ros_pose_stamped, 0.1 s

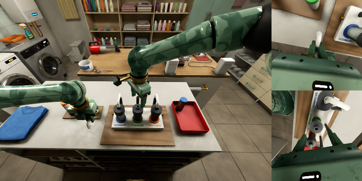R 437 -8 216, 0 0 -100, 86 52 0, 71. L 382 234 119, 1 0 -100, -1 -100 0, 11. Base. Head 0 45. Camera 125 1 589, 71 0 -71, 1 -100 0
right_pose: {position: {x: 0.4367, y: -0.0081, z: 0.2161}, orientation: {x: 0.492, y: 0.871, z: 0.002, w: 0.001}}
right_gripper: {position: 0.0710}
left_pose: {position: {x: 0.3816, y: 0.2342, z: 0.1189}, orientation: {x: -1.000, y: 0.005, z: -0.004, w: 0.000}}
left_gripper: {position: 0.0110}
base: {forward: 0.0000, left: 0.0000, turn_left: 0.000}
head: {pan: 0.007, tilt: 0.786}

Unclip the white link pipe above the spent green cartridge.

right_pose: {position: {x: 0.4372, y: -0.0079, z: 0.2106}, orientation: {x: 0.537, y: 0.844, z: 0.002, w: 0.001}}
left_pose: {position: {x: 0.3820, y: 0.2334, z: 0.1124}, orientation: {x: -1.000, y: 0.005, z: -0.004, w: 0.001}}
left_gripper: {position: 0.0003}
head: {pan: 0.005, tilt: 0.786}
